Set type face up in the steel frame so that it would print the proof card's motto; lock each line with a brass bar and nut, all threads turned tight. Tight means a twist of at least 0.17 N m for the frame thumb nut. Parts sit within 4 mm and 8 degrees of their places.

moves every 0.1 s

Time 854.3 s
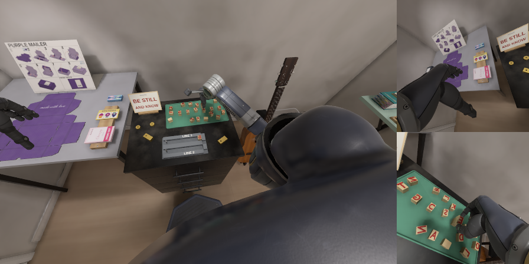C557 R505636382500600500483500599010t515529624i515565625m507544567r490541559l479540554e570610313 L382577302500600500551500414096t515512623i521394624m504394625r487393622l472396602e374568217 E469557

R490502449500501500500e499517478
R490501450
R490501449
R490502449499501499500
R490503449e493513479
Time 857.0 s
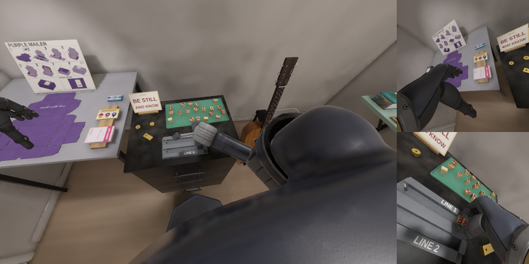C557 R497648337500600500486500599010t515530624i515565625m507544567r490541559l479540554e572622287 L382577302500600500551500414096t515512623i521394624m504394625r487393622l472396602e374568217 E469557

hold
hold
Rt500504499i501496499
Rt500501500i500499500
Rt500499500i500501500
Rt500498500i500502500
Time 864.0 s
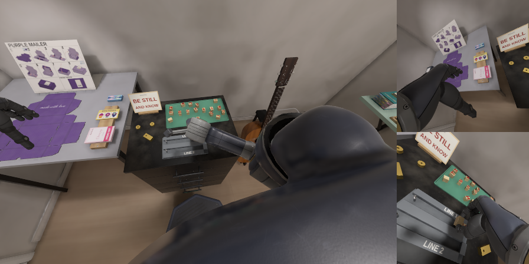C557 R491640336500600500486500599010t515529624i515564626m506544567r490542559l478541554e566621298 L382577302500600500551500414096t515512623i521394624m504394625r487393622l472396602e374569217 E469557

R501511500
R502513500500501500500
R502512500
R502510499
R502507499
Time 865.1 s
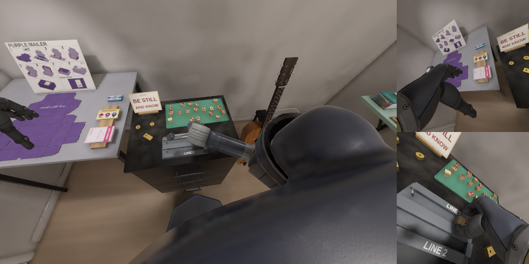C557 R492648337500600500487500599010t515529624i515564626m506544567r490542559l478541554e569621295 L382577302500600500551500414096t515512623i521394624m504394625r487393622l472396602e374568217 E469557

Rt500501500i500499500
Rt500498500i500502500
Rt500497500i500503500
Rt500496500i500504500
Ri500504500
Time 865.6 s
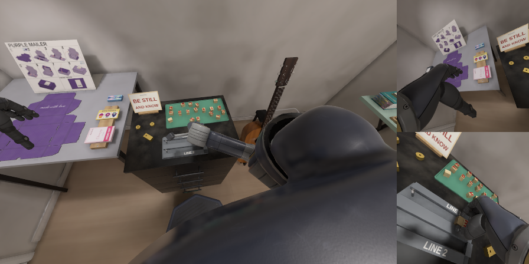C557 R492648337500600500487500599015t515525624i516568626m506544567r490542559l478541554e569621295 L382577302500600500551500414096t515512623i521394624m504394625r487393622l472396602e374568217 E469557

Rm500500502r500499503l500500502
Rm500501504r500499505
R501495499m500500506
R501486499m500500502r500499503l500500502
R501479507500499500500m500500502r500500502e495499511
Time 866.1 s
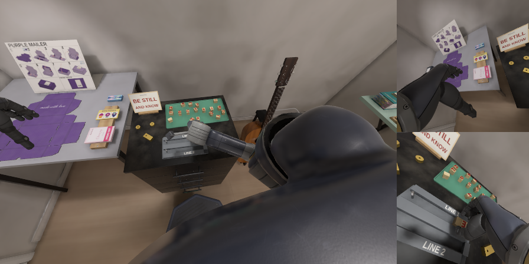C557 R492644337500600500487500599018t515524624i516570626m506544571r490540564l478540556e568621296 L382577302500600500551500414096t515512623i521394624m504394625r487393622l472396602e374568217 E469557

R502476520500496500500m500500502
R503480533500493500500l500500501
R504491544500492501500m500500502r500500501l500500501
R505499550500491501500l501499502
R505502552501490500500e509482521
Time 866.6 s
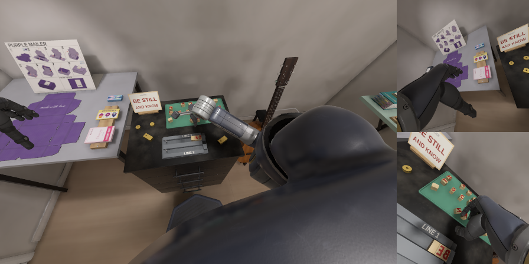C557 R494638359500600499473501596018t515524624i516570626m506544574r490540566l479540559e569616305 L382577302500600500551500414096t515512623i521394624m504394625r487393622l472396602e374568217 E469557

R505503552501490500500e508480522
R505503552501490501500e504481521
R504504548501491501500e501483519
R504507542501492500500
R504509532501494500500
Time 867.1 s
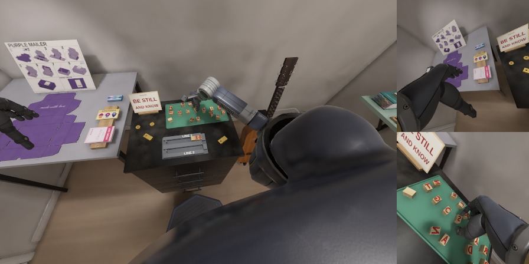C557 R495640385500600500457500590018t515524624i516570626m506544574r490540566l479540559e571606317 L382577302500600500551500414096t515512623i521394624m504394625r487393622l472396602e374569217 E469557

R503510520501496501500
R502508509
R502505503500500500500
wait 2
R500500499
hold
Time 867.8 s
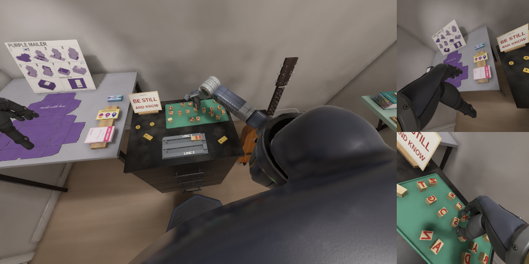C557 R496644389500600500455500589018t515524624i516570626m506544574r490540566l479540559e570605318 L382577302500600500551500414096t515512623i521394624m504394625r487393622l472396602e374569217 E469557

hold
hold
R500503498500499500500
R499506498500498500500
R499509498
R500510498
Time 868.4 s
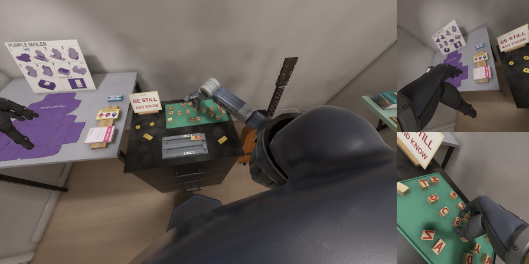C557 R495646389500600500453500588018t515524624i516570626m506544574r490540566l479540559e569606317 L382577302500600500551500414096t515512623i521394624m504394625r487393622l472396602e374569217 E469557

R500510499
R501508500
hold
hold
R500499499
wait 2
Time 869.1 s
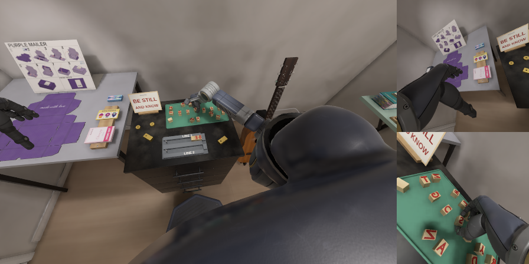C557 R495650389500600500453500588018t515524624i516570626m506544574r490540566l479540559e569607316 L382577302500600500551500414096t515512623i521394624m504394625r487393622l472396602e374569217 E469557

hold
Rt500505500i499494500
hold
Ri500493499
Rt500504500i501493499
Rt501502499i501495499
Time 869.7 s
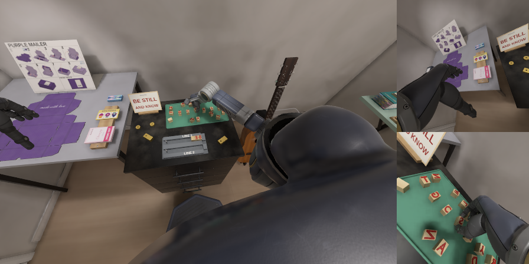C557 R495650389500600500453500588011t515528625i515564626m506544574r490540566l479540559e569607316 L382577302500600500551500414096t515512623i521394624m504394625r487393622l472396602e374569217 E469557

Rt501506498i501493498m500500498r500500497l500500498
R501494499i501494498m500500497
R501485499t500507499m500500497l500500497
R500476495501494500500t500506499m500500497r500500497e507489507
R498471488501483500500m500500497l500500498
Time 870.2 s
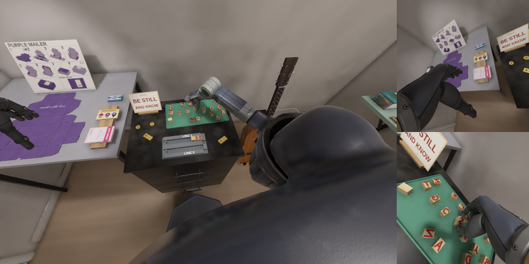C557 R495642387500600501447499585010t515528624i516563625m507544570r490540562l479540556e571605318 L382577302500600500551500414096t515512623i521394624m504394625r487393622l472396602e374568217 E469557

R498474482500474500500
R498484478499467500500m500500497r500501498l500501498
R497492475499463500500
R497497475500463500500
R496499475500463500500t501506499m500500499r499501498
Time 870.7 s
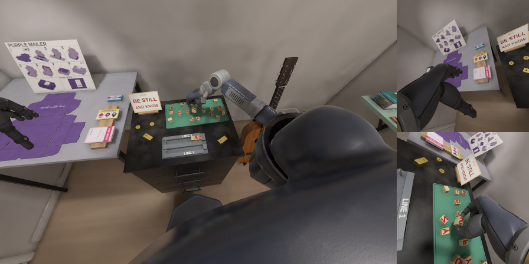C557 R493636375500600501407500536010t515528624i516563625m507544567r490541560l479541554e576600319 L382577302500600500551500414096t515512623i521394624m504394625r487393622l472396602e374568217 E469557

R497500475499463500500e498493508
R497501475499462500500e494492511
R496501475500462501500e490493512
R496500475500463501500e488493513
R497500475500463500500e485492515
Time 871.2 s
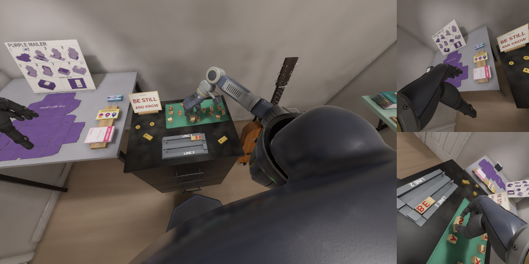C557 R491636361500600500406500466010t515528624i516563625m507544566r490542559l478541554e573596324 L382577302500600500551500414096t515512623i521394624m504394625r487393622l472396602e374568217 E469557

R497500475500463500500e482491516
R496500475500463500500e481491516
R496501475500463500500e479491516
R497501475500463500500
R497500475500463500500
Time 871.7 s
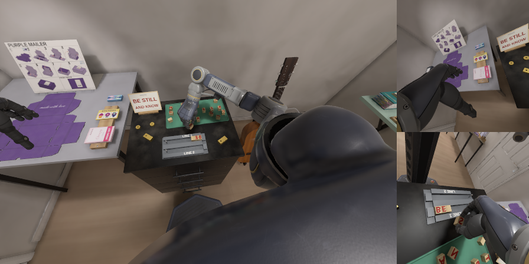C557 R489637348499600500451500413010t515528624i516563625m507544566r490542559l478541554e564592331 L382577302500600500551500414096t515512623i521394624m504394625r487393622l472396602e374568217 E469557

R497501475500463499500
R497502476500465499500e476490512
R497504478500468500500e481483513
R498504482500474500500e484482512
R499504488499483500500e487485509
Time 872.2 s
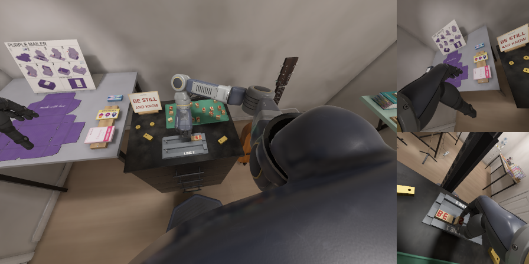C557 R487639337500600500508500400010t515528624i516563625m507544566r490542559l478541554e553585338 L382577302500600500551500414096t515512623i521394624m504394625r487393622l472396602e374568217 E469557

R500504493499490500500e492488506
R500503497
R501502499500499500500
R501501499
hold
hold
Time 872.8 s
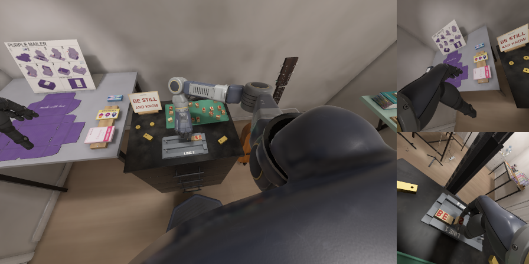C557 R487640336500600499514499401010t515528624i516563625m507544566r490542559l478541554e551582339 L382577302500600500551500414096t515512623i521394624m504394625r487393622l472396602e374568217 E469557

hold
hold
R501505499
R502511499
R502513499
R501512500
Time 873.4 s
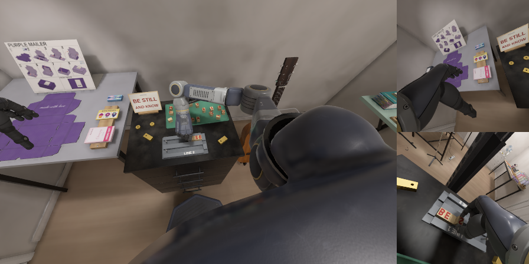C557 R488645335500600499514499401010t515528624i516563625m507544566r490542559l478541554e551584338 L382577302500600500551500414096t515512623i521394624m504394625r487393622l472396602e374568217 E469557

R501510500
R502507499
R502504499
R502502499
R502500499
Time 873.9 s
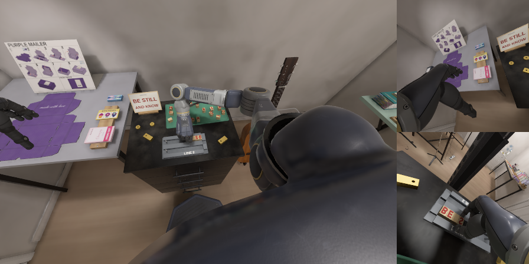C557 R488648336500600499514499401010t516528624i516563625m507544566r490542559l478541554e551586338 L382577302500600500551500414096t515512623i521394624m504394625r487393622l472396602e374568217 E469557

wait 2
Rt500503499i500497499
Rt500499500i500499500
Rt500498500i500502500
Rt500497500i500503500
Rt500497500i500504500
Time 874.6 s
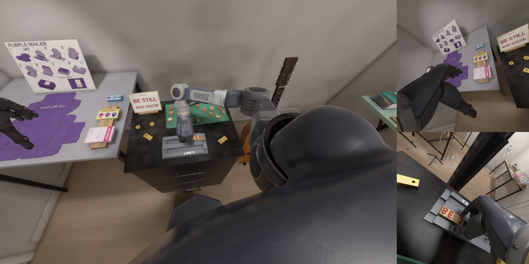C557 R488648336500600499514499401013t515526624i516565625m507544566r490542559l478541554e551586338 L382577302500600500551500414096t515512623i521394624m504394625r487393622l472396602e374568217 E469557

Ri500504500m500500501r500500501l500500501
Rt500499500m500499503r500498503l500499502
Rm500500506r500499505l501499504
R501494499m500500506r500499505l501499504
R501485499m500500502r500501503l501499503
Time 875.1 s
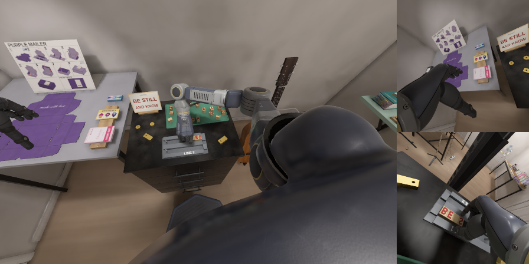C557 R488647336500600499514499401017t515524624i516569625m507543572r490540563l479539557e551586338 L382577302500600500551500414096t515512623i521394624m504394625r487393622l472396602e374568217 E469557

R497478506501506500500m499500502r500500502l500500502e501489504
R490475517500518500500r500500502e501488504
R484481526500528500500m500500502l500500501e498493503
R480491532500534500500e497499501
R478498534500537501500i499500500e497502500
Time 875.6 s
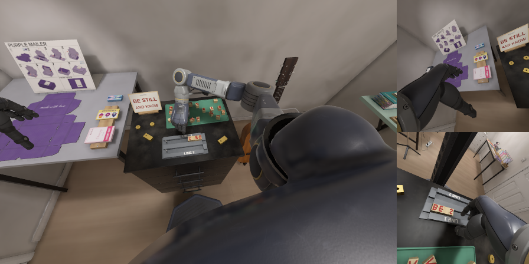C557 R482637346501600500476500403017t515524624i516569625m506543574r490540566l478539560e551582339 L382577302500600500551500414096t515512623i521394624m504394625r487393622l472396602e374568217 E469557

R477501535501538501500e498503499
R478503535501538500500e496503500
R478503535500537500500e496503499
R477502535501537501500e496502500
R477503534501538500500e496501500
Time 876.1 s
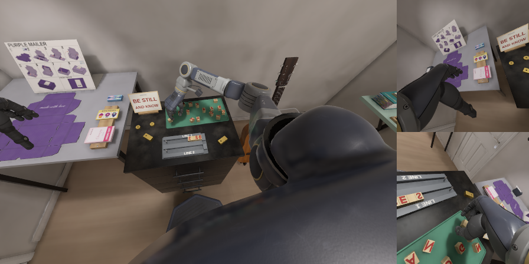C557 R469638366500600499418500443017t515524624i515569625m507543574r490540566l478539560e549583339 L382577302500600500551500414096t515512623i521394624m504394625r487393622l472396602e374568217 E469557

R479504533501537500500e495501500
R481506531501533501500e493501500
R484508524501526501500
R489509515501518500500
R494508507501510500500
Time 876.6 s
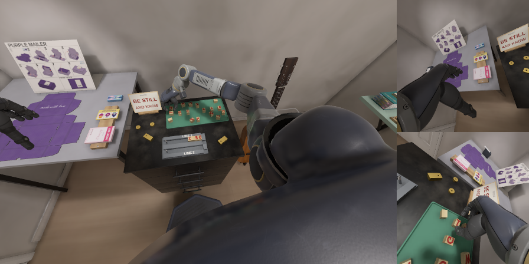C557 R459642381500600499400500494017t515524624i515569625m507543574r490540566l478539560e546584339 L382577302500600500551500414096t515512623i521394624m504394625r487393622l472396602e374569217 E469557

R499505502501504500500
R501502500
hold
R500500499
hold
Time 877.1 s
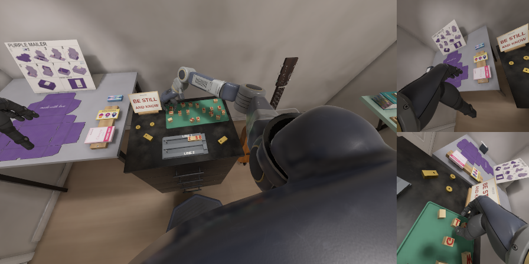C557 R458644382500600500400500497017t515524624i515569625m507543574r490540566l478539560e546584339 L382577302500600500551500414096t515512623i521394624m504394625r487393622l472396602e374569217 E469557

hold
hold
R502506499
R502512500
R501513500
R501511499
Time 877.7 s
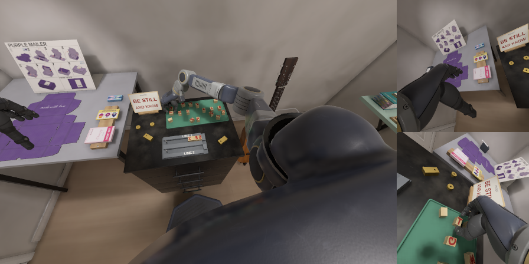C557 R459648382500600500400500497017t515524624i515569625m507543574r490540566l478539560e545586338 L382577302500600500551500414096t515512623i521394624m504394625r487393622l472396602e374569217 E469557

R501506499
hold
hold
Rt500505500i500496500
Ri500495500
Rt500505500i500495500
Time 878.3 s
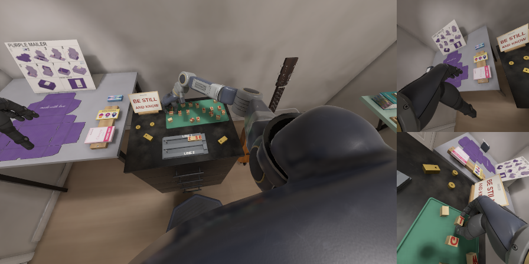C557 R459650382500600500400500497013t515527624i515567625m507543574r490540566l478539560e544587338 L382577302500600500551500414096t515512623i521394624m504394625r487393622l472396602e374569217 E469557

Rt500505500i501495500
Rt500500499i500499500
Rt500504499i501495499m500500499r500500499l501500499
Rt500505498i500494498m500500497r500500497l501500497
R500491499t500506499
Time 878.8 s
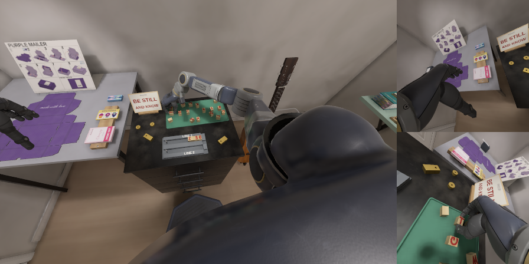C557 R459649382500600500400500497010t515528624i515564625m507543572r490540564l479539558e544587338 L382577302500600500551500414096t515512623i521394624m504394625r487393622l472396602e374569217 E469557

R501481498500501500500m500500497r500500497
R505471492500507500500t501506499i501495499m500500497r500500497l500500498e518486504
R510468483500514500500m500500497l500500498e532483502
R515478474500522500500m500500497r500500497l500501498
R517490467500528500500e537499490
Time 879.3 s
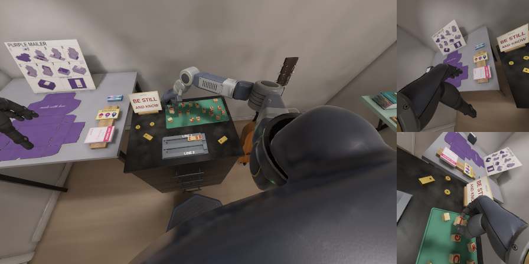C557 R463637374501600501403501523010t515529624i515564625m507544568r490540560l479540555e557580338 L382577302500600500551500414096t515512623i521394624m504394625r487393622l472396602e374568217 E469557

R518497462499531500500e530518483
R518499461499532500500m500501499r500501499l500501499e522527480
R518500462500534500500
R519501461500535500500
R520501460500536500500
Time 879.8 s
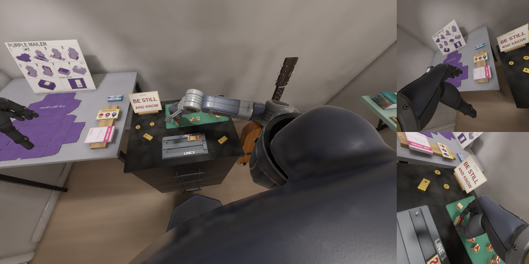C557 R473637353500600500435500576010t515529624i515564625m507544567r490541559l478541554e570593328 L382577302500600500551500414096t515512623i521394624m504394625r487393622l472396602e374568217 E469557

R520501460500536499500
R519503464500533499500e484523491
R516504468500528499500e483515496
R513506476499521499500e485509500
R509507484499514499500e489507499
